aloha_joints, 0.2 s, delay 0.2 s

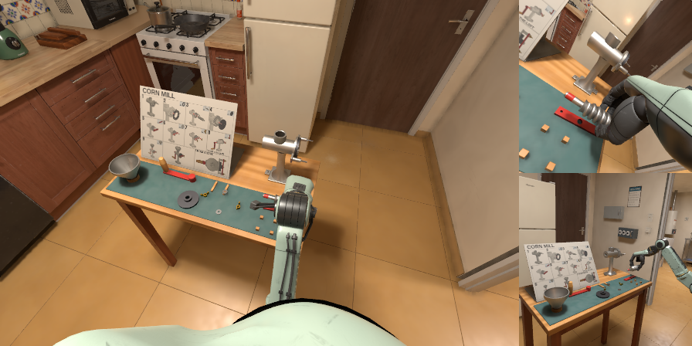R joints -23 3 134 -7 -90 6, 528 180 91, 18 4 -98, 96 23 18, 31, tips 20 31 149, 30 81 150, 8 81 150, -13 52 68. Torso joints 585. Base. Head 31 49. Camera 97 41 739, 56 34 -75, 52 -85 0
[-0.398, 0.046, 2.342, -0.121, -1.563, 0.113, 0.27, 0.020, 0.031, 0.149, 0.030, 0.081, 0.150, 0.008, 0.081, 0.150, -0.013, 0.052, 0.068, 0.585, 0.000, 0.000, 0.000, 0.549, 0.851]

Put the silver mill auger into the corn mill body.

[-0.215, 0.229, 2.183, 0.002, -1.594, -0.015, 0.14, 0.023, 0.067, 0.135, 0.029, 0.063, 0.144, 0.007, 0.063, 0.143, -0.013, 0.052, 0.068, 0.585, 0.000, 0.000, 0.000, 0.547, 0.852]
